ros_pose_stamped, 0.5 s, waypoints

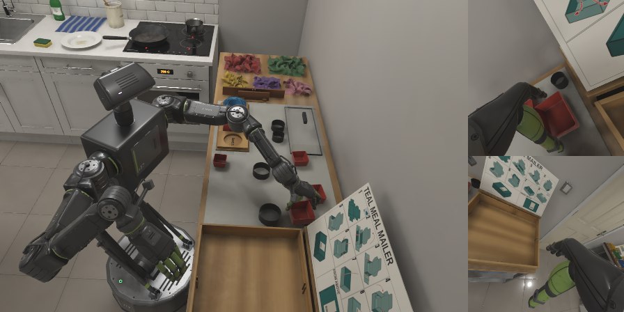R 434 -374 308, 0 0 -100, 100 0 0, 96, tips 15 -12 123, 21 106 124, 4 106 125, -13 107 122, -28 104 102. L 698 166 74, 0 0 -100, -83 -55 0, 96, tips 15 13 122, 21 -97 127, 4 -105 124, -12 -107 121, -28 -105 102. Base. Camera 770 -729 1140, -28 67 -69, 90 43 5
right_pose: {position: {x: 0.4342, y: -0.3738, z: 0.3079}, orientation: {x: -0.707, y: -0.707, z: 0.000, w: 0.001}}
right_gripper: {position: 0.0960}
right_thumb: {thumb_x: 0.0149, thumb_y: -0.0120, thumb_z: 0.1231}
right_index: {index_x: 0.0211, index_y: 0.1056, index_z: 0.1242}
right_middle: {middle_x: 0.0039, middle_y: 0.1063, middle_z: 0.1253}
right_ring: {ring_x: -0.0126, ring_y: 0.1067, ring_z: 0.1216}
right_little: {little_x: -0.0282, little_y: 0.1043, little_z: 0.1022}
left_pose: {position: {x: 0.6982, y: 0.1661, z: 0.0740}, orientation: {x: -0.881, y: 0.474, z: 0.000, w: 0.002}}
left_gripper: {position: 0.0960}
left_thumb: {thumb_x: 0.0151, thumb_y: 0.0126, thumb_z: 0.1222}
left_index: {index_x: 0.0205, index_y: -0.0969, index_z: 0.1268}
left_middle: {middle_x: 0.0038, middle_y: -0.1054, middle_z: 0.1245}
left_ring: {ring_x: -0.0122, ring_y: -0.1072, ring_z: 0.1211}
left_little: {little_x: -0.0277, little_y: -0.1049, little_z: 0.1018}
base: {forward: 0.0000, left: 0.0000, turn_left: 0.000}

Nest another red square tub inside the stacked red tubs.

right_pose: {position: {x: 0.4345, y: -0.3729, z: 0.3080}, orientation: {x: -0.708, y: -0.707, z: 0.000, w: 0.001}}
left_pose: {position: {x: 0.6979, y: 0.1655, z: 0.0571}, orientation: {x: -0.881, y: 0.474, z: -0.001, w: 0.002}}
left_gripper: {position: 0.0914}
left_thumb: {thumb_x: 0.0152, thumb_y: 0.0045, thumb_z: 0.1242}
left_index: {index_x: 0.0214, index_y: -0.1032, index_z: 0.1250}
left_middle: {middle_x: 0.0038, middle_y: -0.0949, middle_z: 0.1254}
left_ring: {ring_x: -0.0124, ring_y: -0.0975, ring_z: 0.1216}
left_little: {little_x: -0.0277, little_y: -0.1022, little_z: 0.1031}
base: {forward: 0.0002, left: -0.0005, turn_left: 0.000}
